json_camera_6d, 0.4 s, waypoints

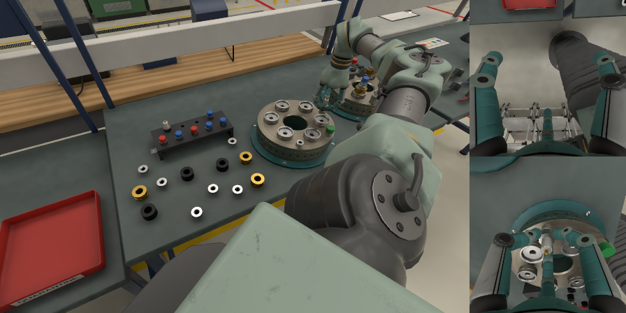R 325 -186 809, 0 66 75, -33 71 -62, 19, tips 0 -19 145, 14 8 146, -15 9 146. L -343 134 182, 0 66 75, 60 -60 53, 142, tips 0 82 147, 71 -41 147, -71 -41 147. Base. Head -53 49. Camera 590, 0 -66 -75
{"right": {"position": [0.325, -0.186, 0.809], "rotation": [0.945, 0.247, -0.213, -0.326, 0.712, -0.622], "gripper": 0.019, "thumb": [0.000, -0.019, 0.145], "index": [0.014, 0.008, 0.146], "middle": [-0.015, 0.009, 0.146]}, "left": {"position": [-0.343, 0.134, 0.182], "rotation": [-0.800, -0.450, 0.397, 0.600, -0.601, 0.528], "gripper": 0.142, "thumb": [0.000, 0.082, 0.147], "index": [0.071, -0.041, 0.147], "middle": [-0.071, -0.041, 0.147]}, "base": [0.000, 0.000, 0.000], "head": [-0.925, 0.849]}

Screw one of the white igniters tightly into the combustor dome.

{"right": {"position": [0.324, -0.183, 0.811], "rotation": [0.108, 0.743, -0.660, -0.994, 0.080, -0.074], "gripper": 0.005, "thumb": [0.000, 0.000, 0.135], "index": [-0.009, -0.006, 0.131], "middle": [0.009, -0.007, 0.129]}, "left": {"position": [-0.342, 0.134, 0.182], "rotation": [-0.800, -0.450, 0.397, 0.600, -0.600, 0.529], "gripper": 0.142, "thumb": [0.000, 0.082, 0.147], "index": [0.071, -0.041, 0.147], "middle": [-0.071, -0.041, 0.147]}, "base": [0.000, 0.000, 0.000], "head": [-0.925, 0.849]}
